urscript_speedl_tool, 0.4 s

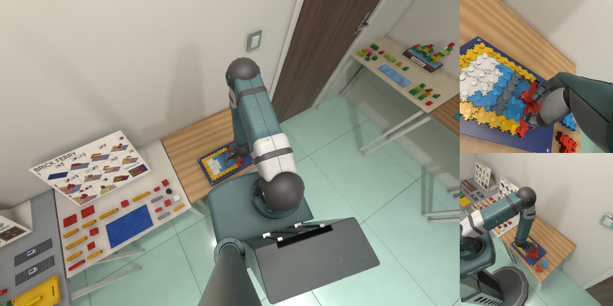R 26 931 406, 6 98 -19, -28 20 94, 33, tips 15 23 124, 21 71 126, 4 71 125. Base. Camera 994, 0 91 42, 100 0 0

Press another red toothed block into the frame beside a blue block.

speedl(in_tool([0.001, 0.009, 0.044, 0.00, 0.00, 0.00]), a=5)
rq_move(167)
set_thumb([0.000, 0.000, 0.000])
set_index([0.000, 0.000, 0.000])
set_middle([0.000, 0.000, 0.000])
set_base([0.000, 0.000, 0.000])
